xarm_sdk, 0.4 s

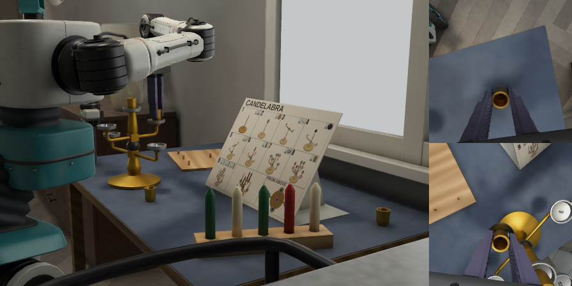R 490 42 201, 0 0 -100, -95 -32 0, 28. L 489 349 28, 0 0 -100, 51 86 0, 29. Base. Camera -581 -980 401, 78 59 -19, 60 -80 0
right.set_servo_cartesian([490.5, 42.1, 201.3, -179.7, 0.0, -71.2])
right.set_gripper_position(186)
left.set_servo_cartesian([489.2, 349.3, 28.0, -179.9, 0.1, 149.5])
left.set_gripper_position(193)
base.move(0.0, 0.0, 0.0)

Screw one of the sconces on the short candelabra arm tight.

right.set_servo_cartesian([491.3, 42.8, 201.2, -179.9, 0.1, -102.9])
right.set_gripper_position(259)
left.set_servo_cartesian([489.0, 349.6, 25.8, -179.9, 0.1, 149.5])
left.set_gripper_position(0)
base.move(0.1, 0.0, 0.0)
